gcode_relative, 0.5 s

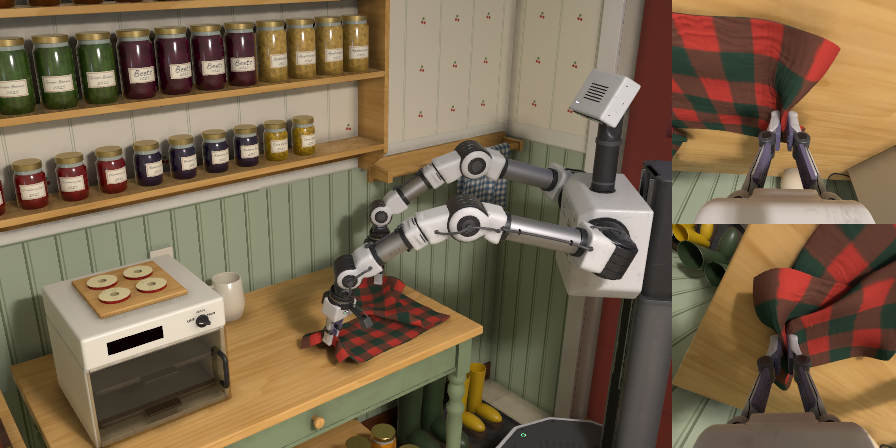R 672 -54 49, 1 1 -100, 6 100 1, 7. L 760 325 52, 24 -16 -96, 58 81 1, 6. Camera 482 1867 971, 15 -92 -36, -99 -16 -1

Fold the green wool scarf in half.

T1 G91 G1 X-16.1 Y-91.0 Z1.9 A-1.1 B-0.7 C-3.3 S6.3
T2 G91 G1 X17.7 Y74.8 Z0.8 A2.0 B-3.6 C8.7 S5.1
